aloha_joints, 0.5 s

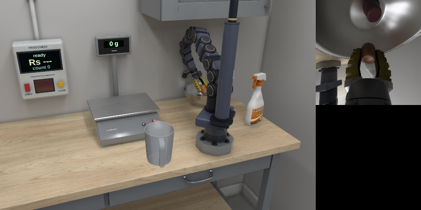R joints 41 21 9 16 -35 26 -8, 186 -398 111, -55 1 -84, -44 -85 27, 30. Camera -245 1134 721, 38 -82 -42, -91 -42 1
[0.715, 0.371, 0.155, 0.274, -0.613, 0.448, -0.148, 0.34]

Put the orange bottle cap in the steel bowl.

[0.732, 0.372, 0.274, 0.288, -0.513, 0.357, -0.242, 0.22]
